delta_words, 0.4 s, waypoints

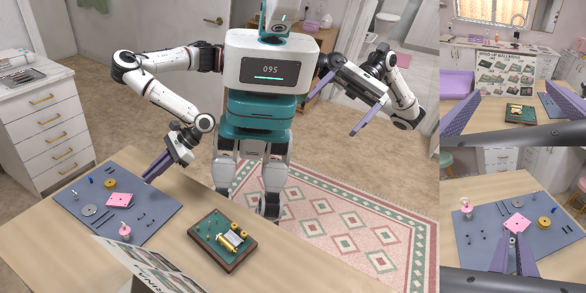R -197 660 650, -70 64 -32, -42 0 91, 12. L 307 370 616, -68 30 -67, -73 -29 61, 128. Base. Camera 1562, 3 62 78, 100 -6 0

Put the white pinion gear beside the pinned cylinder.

R right 119 up 2 near 60 ccw 26 close 4 L right 0 B500500500
